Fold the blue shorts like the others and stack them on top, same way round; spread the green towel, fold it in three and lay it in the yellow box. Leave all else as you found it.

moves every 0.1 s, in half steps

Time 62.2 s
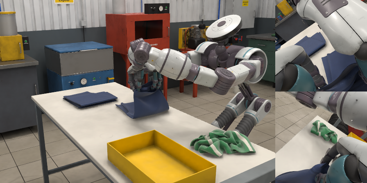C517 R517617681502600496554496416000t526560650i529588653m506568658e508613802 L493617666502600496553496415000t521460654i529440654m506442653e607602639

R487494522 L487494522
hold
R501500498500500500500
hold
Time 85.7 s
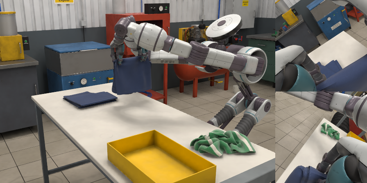C517 R502587740500600500553500415003t523547653i533569655m506572655e507603842 L465588717499600500553500415003t523461654i533438655m507438655e579571678

B507486500
B509482500
B510479500
B512476500
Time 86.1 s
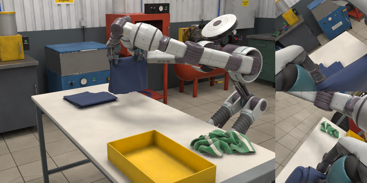C517 R495588744500600500553500415003t523547653i533569655m506572655e500603846 L458588721499600500553500415003t523461654i533438655m507438655e572571683

B513473500
B514471500
R499500502 B515468500
B517466500
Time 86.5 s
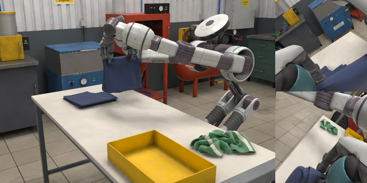C517 R483588751500600500553500415003t523547653i533569655m506572655e489603854 L447588728499600500553500415003t523461654i533438655m507438655e561571690

B518464500
B518463500
L500500500501500498500 B518461500
B519460500
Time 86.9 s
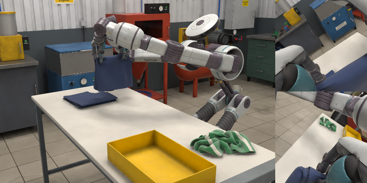C517 R468588760500600500553500415003t523547653i533569655m506572655e474603863 L432588737500600500553500415003t523461654i533438655m507438655e546571699

B519460500
B520460500
B520460500
B519461500
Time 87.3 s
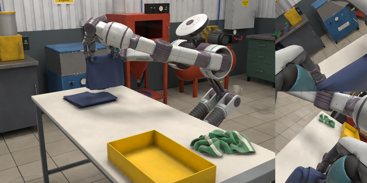C517 R452588771500600500553500415003t523547653i533569655m506572655e458603873 L416588748500600500553500415003t523461654i533438655m507438655e530571709

B518462500
B518463500
B517464500
B516466500
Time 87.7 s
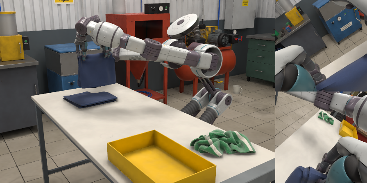C517 R438588780500600500553500415003t523547653i533569655m506572655e444603882 L401588757500600500553500415003t523461654i533438655m507438655e515571719

B515469500
B514472500
B513474500
B511477500
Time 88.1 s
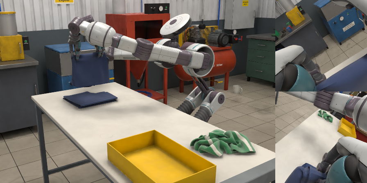C517 R426588787500600500553500415003t523547653i533569655m506572655e432603890 L389588764500600500553500415003t523461654i533438655m507438655e504571726

B509480500
B508484500
B506488500
B504491500
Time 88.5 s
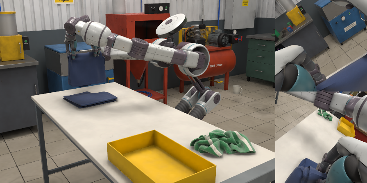C517 R419588792500600500553500415003t523547653i533569655m506572655e425603894 L383588769500600500553500415003t523461654i533438655m507438655e497571730

hold
B501498500
hold
hold
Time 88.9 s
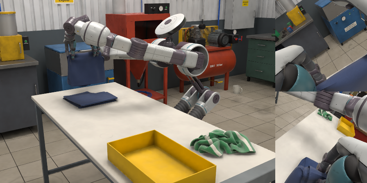C517 R418588792500600500553500415003t523547653i533569655m506572655e424603895 L382588769500600500553500415003t523461654i533438655m507438655e496571731

hold
hold
hold
hold
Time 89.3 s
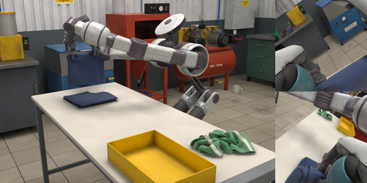C517 R418588792500600500553500415003t523547653i533569655m506572655e424603895 L382588769500600500553500415003t523461654i533438655m507438655e496571731

hold
hold
hold
hold
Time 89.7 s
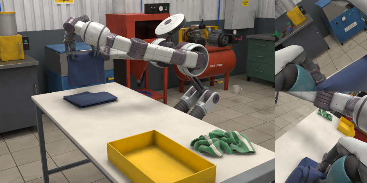C517 R418588792500600500553500415003t523547653i533569655m506572655e424603895 L382588769500600500553500415003t523461654i533438655m507438655e496571731

hold
hold
hold
hold
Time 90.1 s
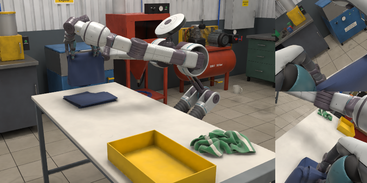C517 R418588792500600500553500415003t523547653i533569655m506572655e424603895 L382588769500600500553500415003t523461654i533438655m507438655e496571731

hold
hold
hold
hold
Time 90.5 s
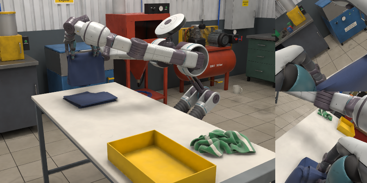C517 R418588792500600500553500415003t523547653i533569655m506572655e424603895 L382588769500600500553500415003t523461654i533438655m507438655e496571731

hold
hold
hold
hold
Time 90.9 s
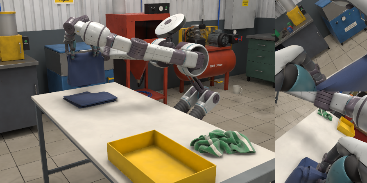C517 R418588792500600500553500415003t523547653i533569655m506572655e424603895 L382588769500600500553500415003t523461654i533438655m507438655e496571731

hold
hold
hold
hold
R494506495500498500500 L496506491500498500500
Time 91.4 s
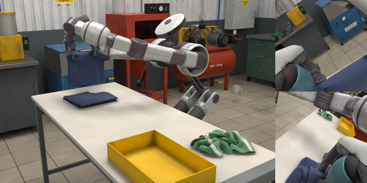C517 R418588792500600500553500416003t523547653i533569655m506572655e424603895 L382588769500600500553500415003t523461654i533438655m507438655e496571731

R488512487500496500500 L491512482500496500500
R486516484500496500500 L489516477500496500500
R484518483500496500500 L487518476500496500500
R486518484500496500500 L489518477500496500500
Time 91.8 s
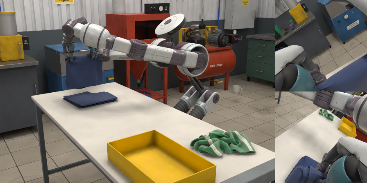C517 R415591789500600500556500417003t523547653i533569655m506572655e424605892 L379591764500600500556500417003t523461654i533438655m507438655e495573731

R489520486500494500500 L493520479500494500500
R494522486499494502500 L497522479499494502500
R498524486499494502500 L501524480499494502500
R502526487501496503500 L505526485
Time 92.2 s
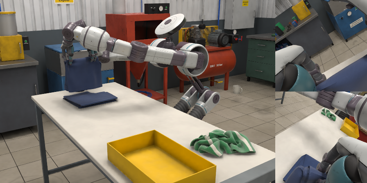C517 R414596786500600500560500420003t523547653i533569655m506572655e423607889 L379596760500600500559500419003t523461654i533438655m507438655e496576728

R504528491 L507528486502498501500
R507530490504500502500 L508530488504500502500
R508530488504500502500 L509530487505500503500e518518464
R511532483504500504500e500504496 L510532485504500504500e521522462
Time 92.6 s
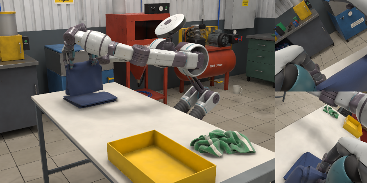C517 R415603784498600503560503420003t523547653i533569655m506572655e423610888 L380603758498600503559503420003t523461654i533438655m507438655e499580721

R515534479506500505500 L513534478504500504500
R520532474506500505500 L517534475507500504500
R520536470506500505500 L521536468509500504500
R521536468506500505500 L521536466508500506500
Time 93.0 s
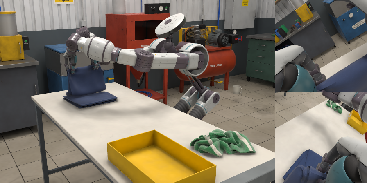C517 R418611778494600508559510420003t523547653i533569655m506572655e423611885 L384610752494600507559509420003t523461654i533438655m507438655e504587712

R521536468506500505500 L521536466506500505500
R522534469506500505500 L520534470507500504500
R521534470506500505500 L520534470507500504500e531534464
R519534471506500505500i496480492 L520536470508500506500e530530462
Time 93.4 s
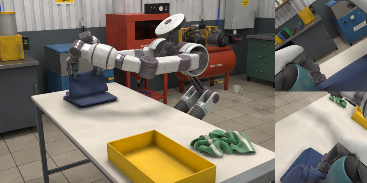C517 R422618772491599513559516421003t523546653i533569655m506571654e423613880 L388618746491599512559515421003t523461654i533438655m507438655e511595703

R519534471504500504500e499504479 L519536471506500505500
R518534473504500504500 L518534473507500504500
R516530477504500504500t503527489i499479491 L515528474507500504500
R516528477505500503500 L516530477505500503500
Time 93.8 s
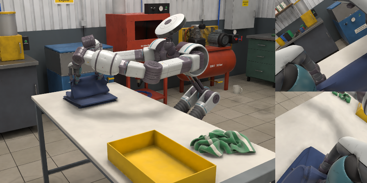C517 R426625766488598517558521421003t521546653i528570655m506571654e423614875 L391625740488598516559521422003t523461654i533438655m507438655e517602697

R513524478505500503500 L513526478505500503500
R509516487m501491496 L509516487
hold
hold
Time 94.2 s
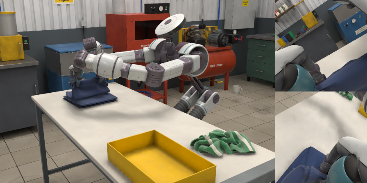C517 R428628764487597519558523422003t521546653i528570655m506571654e423615872 L393628738487597518558523422003t523461654i533438655m507438655e520605694

hold
hold
hold
hold
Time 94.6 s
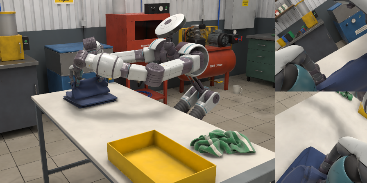C517 R428628764487597518558523422003t521546653i528570655m506571654e423615872 L393628738487597518558522422003t523461654i533438655m507438655e520605694

hold
R503504495 L503504495
R508510488501500503500 L508512488501500503500
R512518481503500504500 L512518481503500504500
R513520478504500504500 L513520478505500503500
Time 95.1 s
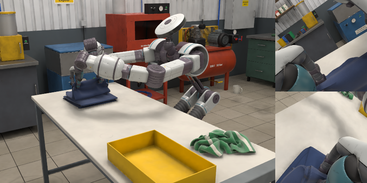C517 R429629762486597519558524422003t521546653i528570655m506571654e423616870 L394630736486597519558524422003t523461654i533438655m507438655e522608692

R516524477505500503500 L514520476505500503500
R517526475505500503500 L516526472504500504500
R518528473504500504500 L516528472504500504500e527522482
R519528471504500504500 L517530470505500503500e526520484
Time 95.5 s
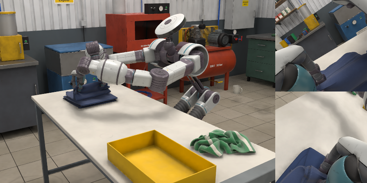C517 R432635757483596523557528423003t521546653i528570655m506571654e424617865 L397635731483596522557528423003t523461654i533437655m507438655e527613689

R519530471504500504500 L519530471507500504500
R519532471504498504500 L518532473506500505500
R515530474506498505500 L516532472506500505500
R516530477506500505500e503498472 L514530476506500505500
